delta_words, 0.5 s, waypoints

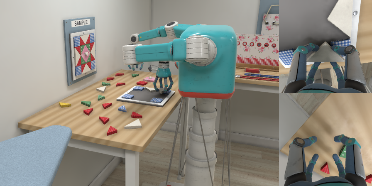R -25 492 2125, 1 100 0, -30 0 -95, 62, tips 0 -37 123, 38 0 123, 0 38 123, -37 0 123. L 139 491 1594, 1 100 0, -23 0 97, 44, tips 0 30 122, 31 0 122, 0 -27 122, -27 0 122. Base. Camera 535, 0 31 95, 100 -1 0

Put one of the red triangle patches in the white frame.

R right 1 tipaway 0 close 1t500500500i499500499m500500500r500500500 L right 0 tipaway 0 close 15t500475488i465506481m506523489r524507489 B494491596
